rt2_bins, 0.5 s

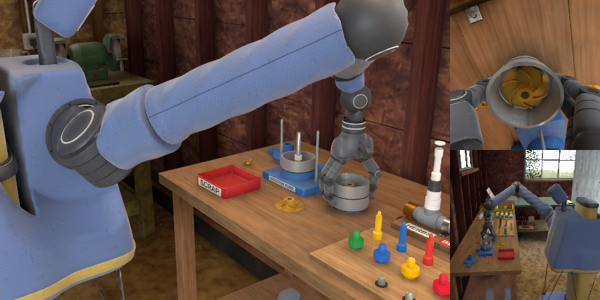R 711 -331 34, 0 0 -100, -94 34 0, 89, tips 0 -59 177, 15 53 178, -15 52 178. Base. Camera -262 -1198 594, 52 79 -32, 83 -56 -2

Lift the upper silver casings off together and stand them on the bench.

0 128 128 128 128 128 128 95 128 96 132 128 154 131 128 154 132 128 128 128
